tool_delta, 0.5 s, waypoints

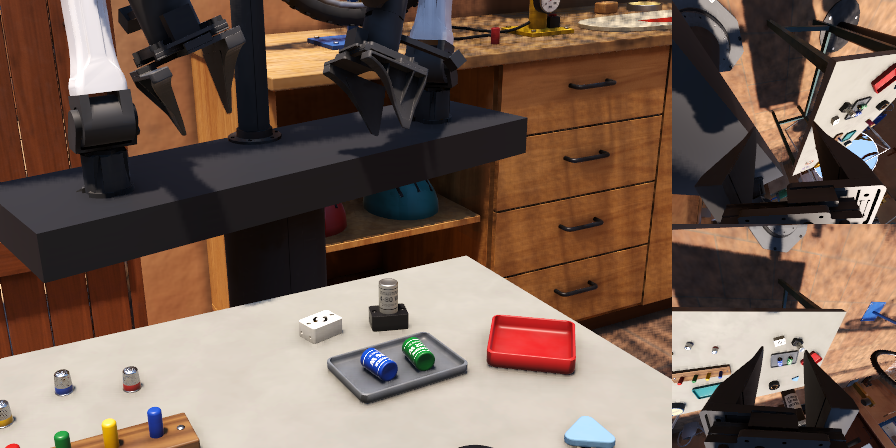R -153 208 913, 37 93 -5, 84 -31 44, 54. L 71 291 1183, -21 85 -48, 52 -32 -79, 75. Camera 428, -1 35 94, 100 3 0

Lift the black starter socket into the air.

R456515574504509567500
